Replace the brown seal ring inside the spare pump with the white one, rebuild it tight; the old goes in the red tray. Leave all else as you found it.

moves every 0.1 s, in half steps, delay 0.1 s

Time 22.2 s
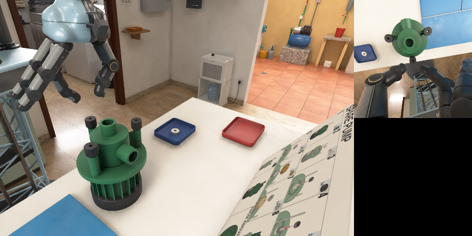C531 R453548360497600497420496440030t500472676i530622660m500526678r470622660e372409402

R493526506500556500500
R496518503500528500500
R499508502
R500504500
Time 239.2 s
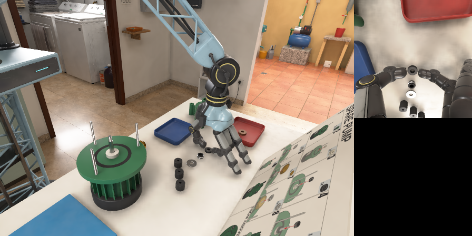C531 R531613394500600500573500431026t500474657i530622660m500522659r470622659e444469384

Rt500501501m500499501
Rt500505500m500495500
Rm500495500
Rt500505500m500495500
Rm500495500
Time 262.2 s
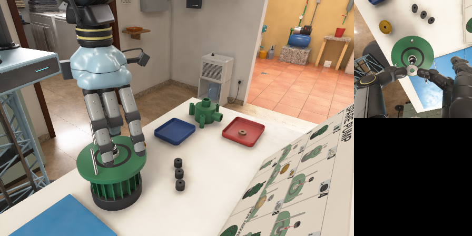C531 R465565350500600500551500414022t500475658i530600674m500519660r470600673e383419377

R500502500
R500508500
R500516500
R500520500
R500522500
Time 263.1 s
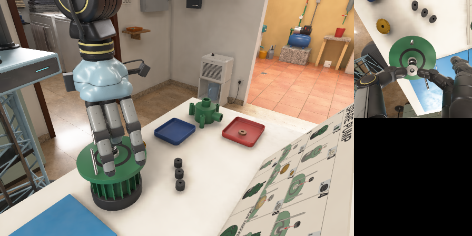C531 R466571350500600500551500414022t500475658i530600674m500519660r470600673e386421375

R500520500
R500520500
R500514500
R500510500
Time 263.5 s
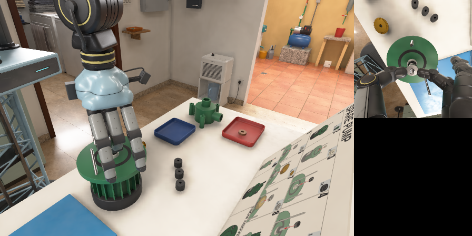C531 R466575350500600500551500414022t500475658i530600674m500519660r470600673e388423374

hold
R500502500
hold
hold
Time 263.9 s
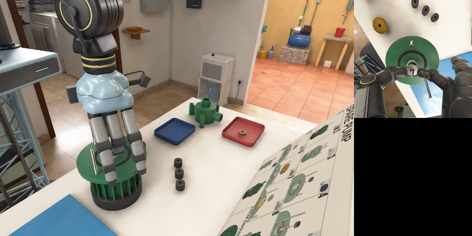C531 R466576350500600500551500414022t500475658i530600674m500519660r470600673e389423373

Rt500502499m500497499
Rt500501500m500499500
R500500500500498500500t500499500m500501500
hold
R500500500500498500500t500498500m500502500
Rt500497500i500504498m500504500r500505498
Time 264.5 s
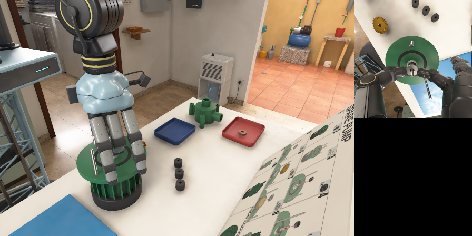C531 R466576350500600500552500415023t500474658i530600674m500520660r470600673e389423373

R500492500t500495500i500514492m500507500r500513493
R500482500500502500500i500516490m500507500r500518488
R500468500t500498500i500516489r500516489
R500456500500502500500i500512491r500512491e475484511
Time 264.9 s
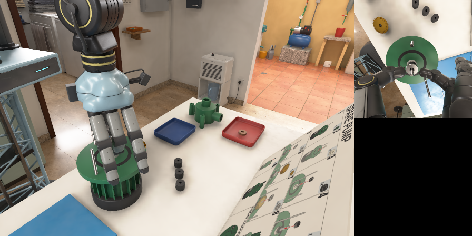C531 R466575350500600500552500415032t500470658i530611667m500526660r470611668e388423374

R500444500i500508493r500508494
R498438499i500505496
R500444500r500502498
R500456500
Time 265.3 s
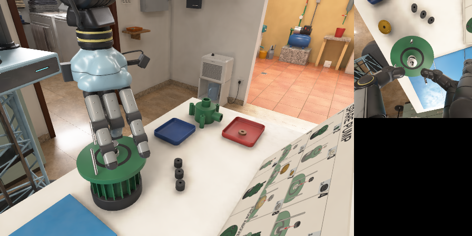C531 R466564350501600500551499414035t500470658i530623658m500528660r470624658e382419378

R500476500
Rr500504497
hold
Rr500503497
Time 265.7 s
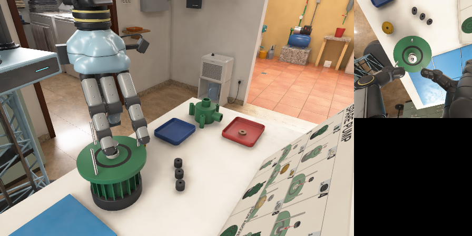C531 R466558350500600500551500414035t500470658i530625657m500528660r470622660e380417380

hold
Rt500493507m500507506
Rt500475518m500526517
Rt500453519m500548518
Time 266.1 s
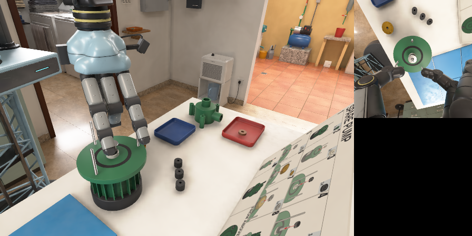C531 R466558350500600500551500414042t500466662i530625657m500532664r470625657e380417380

Rt500451512m500553510
Rt500460501
Rm500517498
Rt500489497m500505499
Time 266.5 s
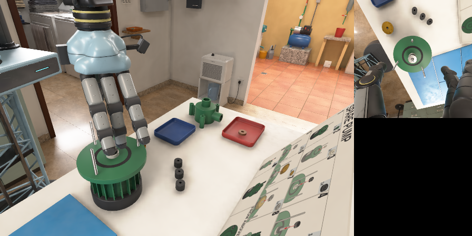C531 R466558350500600500551500414151t500414678i530625657m500588679r470625657e380417380

hold
R500496500t500500499m500498500
R501484507500498500500t500505500m500494500
R503470517500494500500t500509500m500491500
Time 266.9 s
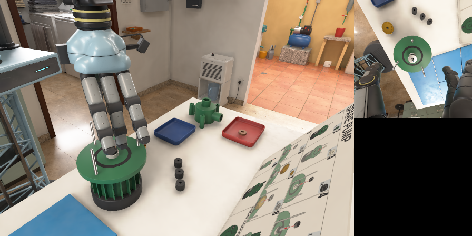C531 R466557350500600500551500414152t500409676i530625657m500589678r470625657e380417380

R508460545498484499500t500510500m500490500
R512462574498472499500t500511500m500490500
R515482604498462499500t500509500m500490500
R517510616500458500500t500507500m500490500
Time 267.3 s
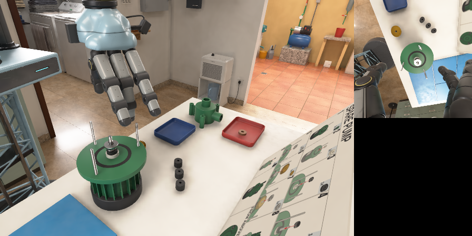C531 R467550361501600499563498423132t500421676i530625657m500576679r470625657e376414386

R517548614500460500500t500506500m500489500e526508506
R515578600501464498500t500506500m500489500e545518488
R512604578501470498500t500507500m500489500e563530479
R510616560501478498500t500508499m500489499e578538475
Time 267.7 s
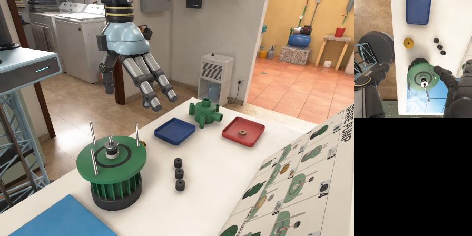C531 R471561384502600499582498443112t500428677i530625657m500563678r470625657e381415389

R505626542501486498500t500508499m500489499e587548474
R503624528501490498500t500508500m500489500e589550480
R500610515t500508500m500489501e579548486
R501588507t500509500m500495500e563542492
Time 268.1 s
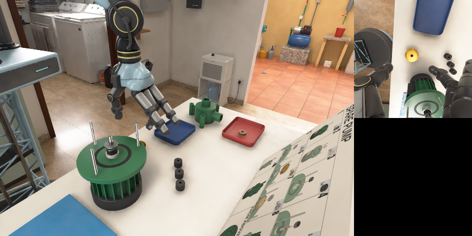C531 R472587392502600499588498452090t500437676i530625657m500550678r470625657e399424384

R500560500499500497500t500510500m500496500
R498536499t500510500
R498516499t500509500
R498506499500500500500t500500499m500498500
